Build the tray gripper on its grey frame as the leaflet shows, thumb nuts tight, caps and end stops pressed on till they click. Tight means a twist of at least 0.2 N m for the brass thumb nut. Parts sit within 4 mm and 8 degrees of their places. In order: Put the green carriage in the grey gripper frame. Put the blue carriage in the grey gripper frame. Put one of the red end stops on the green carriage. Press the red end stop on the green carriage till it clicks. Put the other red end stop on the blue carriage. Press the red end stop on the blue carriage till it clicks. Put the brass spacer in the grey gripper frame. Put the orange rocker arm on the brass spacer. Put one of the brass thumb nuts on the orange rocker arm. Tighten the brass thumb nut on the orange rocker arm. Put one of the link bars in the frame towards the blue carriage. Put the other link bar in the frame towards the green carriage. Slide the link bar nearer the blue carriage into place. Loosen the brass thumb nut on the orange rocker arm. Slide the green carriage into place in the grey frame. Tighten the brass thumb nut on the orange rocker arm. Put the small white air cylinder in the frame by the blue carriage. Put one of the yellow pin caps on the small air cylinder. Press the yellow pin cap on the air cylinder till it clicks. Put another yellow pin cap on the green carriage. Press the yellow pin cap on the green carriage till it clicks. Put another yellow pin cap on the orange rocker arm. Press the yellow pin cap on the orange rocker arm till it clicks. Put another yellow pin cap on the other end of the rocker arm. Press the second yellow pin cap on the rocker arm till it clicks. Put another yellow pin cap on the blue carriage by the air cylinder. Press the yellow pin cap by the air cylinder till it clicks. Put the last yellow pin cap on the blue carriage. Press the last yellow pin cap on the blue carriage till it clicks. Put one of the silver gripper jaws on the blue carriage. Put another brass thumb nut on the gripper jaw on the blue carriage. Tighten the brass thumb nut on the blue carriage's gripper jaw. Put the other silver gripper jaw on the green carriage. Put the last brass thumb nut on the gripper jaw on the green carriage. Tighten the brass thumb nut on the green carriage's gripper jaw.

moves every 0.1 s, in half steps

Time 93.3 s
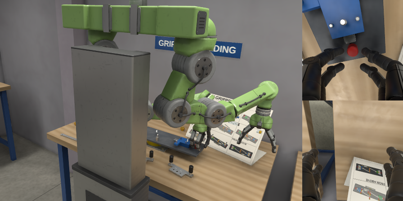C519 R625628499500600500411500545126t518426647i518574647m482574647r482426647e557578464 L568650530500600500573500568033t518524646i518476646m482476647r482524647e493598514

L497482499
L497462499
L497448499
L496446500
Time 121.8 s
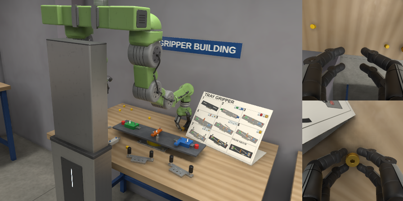C519 R556663611500600500402500478015t518484647i518515647m482515647r482485647e517593544 L415628659500600500455500411030t519523646i518477646m482477646r482523647e412593587

Rt500505500i500494500m500494500r500506500
Rt500505500i500494500m500494500r500506500
Rt500505500i500494500m500494500r500506500
Rt500505500i500494500m500494500r500506500
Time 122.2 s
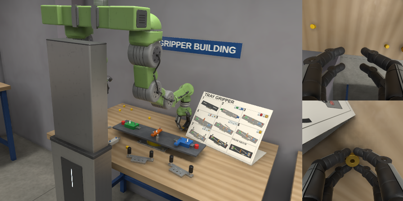C519 R556663611500600500402500478002t518490647i518509647m482509647r482491647e517593544 L415628659500600500455500411030t519523646i518477646m482477646r482523647e412593587

Rt500505500i500499499r500501499
Rt500502499i500495498m500495498r500505498
Rt500505497i500490495m500491495r500510495
Rt500507495i500485493m500486492r500515493
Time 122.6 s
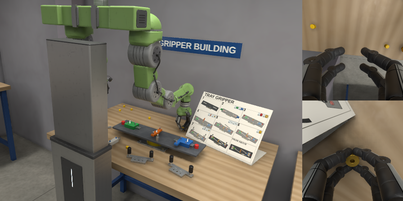C519 R556663611500600500402500478000t519493647i518507647m482506647r482492647e517593544 L415628659500600500455500411030t519523646i518477646m482477646r482523647e412593587

Rt500508496i500486493r500515493
R501496497i500486493m500486493
R501484497i500487494
R499468498
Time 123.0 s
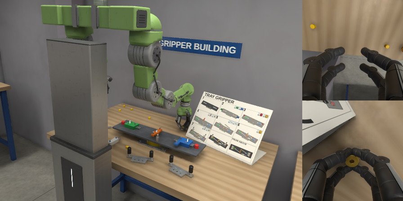C519 R556661611500600500402500478000t519493646i518505646m482505646r482494647e517593544 L415628659500600500455500411030t519523646i518477646m482477646r482523647e412593587

R499444498
R499420498
R499402498
R499396498
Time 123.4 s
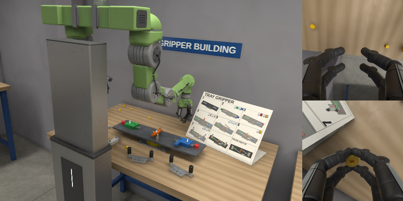C519 R556646611500600500402500478000t519493646i518505646m482505646r482494647e517589544 L415628659500600500455500411030t519523646i518477646m482477646r482523647e412593587

R499396498
R499404498
R500424500
R500448500
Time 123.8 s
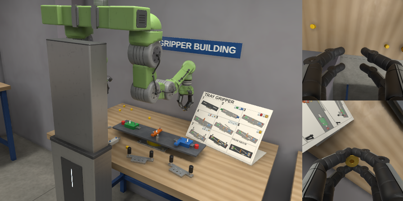C519 R556626611500600500402500478000t519493646i518505646m482505646r482494647e518580545 L415628659500600500455500411030t519523646i518477646m482477646r482523647e412593587

R499472498
hold
hold
hold
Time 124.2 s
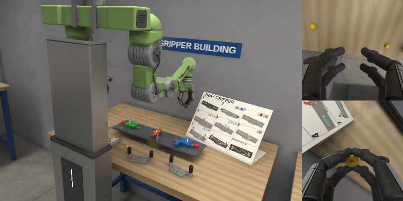C519 R556623611500600500402500478000t519493646i518505646m482505646r482494647e518578546 L415628659500600500455500411030t519523646i518477646m482477646r482523647e412593587

B497498500
B489495500
L500498494 B478490500
B467486500
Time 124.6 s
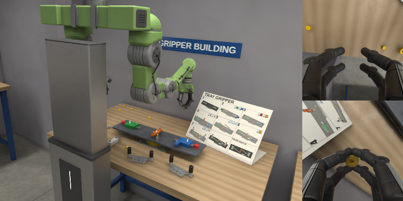C519 R555624605500600499402500478000t519493646i518505646m482505646r482494647e517578541 L414629653500600499454499411030t519523646i518477646m482477646r482523647e411593582

B457482500
B449478500
B443475500
B441475500
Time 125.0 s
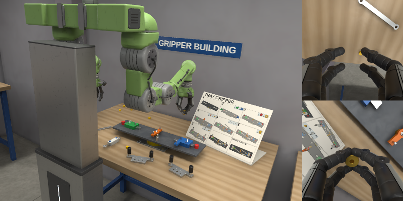C519 R551623579500600500402500478000t519493646i518505646m482505646r482494647e513578518 L410628627500600500455500411030t519523646i518477646m482477646r482523647e408594558

B441475500
B444476500
B449478500
B456481500
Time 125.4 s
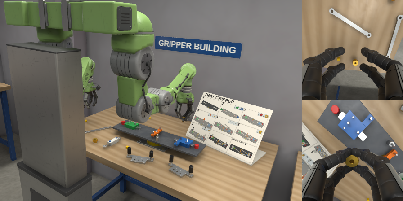C519 R547623554500600500402500478000t519493646i518505646m482505646r482494647e510578492 L406628602500600500455500411030t519523646i518477646m482477646r482523647e404594533

B464484500
B474489500
B486494500
hold
